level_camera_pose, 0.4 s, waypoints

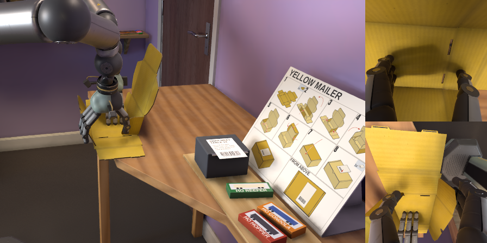R -210 522 1159, -10 98 19, -91 -1 -41, 108, tips 0 -65 145, 23 61 147, 0 61 147, -23 63 147. L -223 549 1384, 1 100 0, -26 1 96, 126, tips 0 75 145, 23 -74 147, 0 -74 147, -23 -74 147. Base. Camera 1386, 2 38 92, 100 -5 0
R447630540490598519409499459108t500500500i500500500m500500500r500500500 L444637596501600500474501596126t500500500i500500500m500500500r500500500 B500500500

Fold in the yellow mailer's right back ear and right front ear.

R451631541491598519409499459096t500511500i500490500m500498500r500504500 L443640596500600500473500596116t500492503i500507503m500503502r500502501
